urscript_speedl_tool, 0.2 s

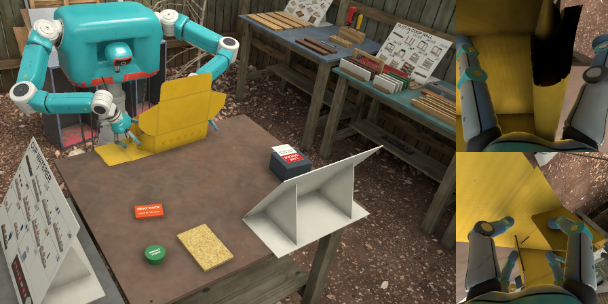R -289 899 1407, 44 84 31, 68 -54 50, 75, tips 0 -45 123, 42 0 123, 0 43 123, -44 0 123. L -57 932 1575, 1 100 -2, 18 2 98, 126, tips 0 96 107, 97 0 108, 0 -99 106, -96 0 108. Base. Camera 1706, 5 55 83, 100 -9 0

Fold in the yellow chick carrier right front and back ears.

speedl(in_tool([0.021, 0.047, 0.033, 0.00, 0.00, 0.00]), a=5) # right
rq_move(228) # right
set_thumb([0.000, 0.117, -0.036]) # right
set_index([-0.148, 0.000, -0.072]) # right
set_middle([0.000, -0.152, -0.071]) # right
set_ring([0.154, 0.000, -0.071]) # right
speedl(in_tool([0.000, 0.000, 0.000, 0.00, 0.00, 0.00]), a=5) # left
rq_move(0) # left
set_thumb([0.000, 0.000, 0.000]) # left
set_index([0.000, 0.000, 0.000]) # left
set_middle([0.000, 0.000, 0.000]) # left
set_ring([0.000, 0.000, 0.000]) # left
set_base([0.000, 0.000, 0.00])
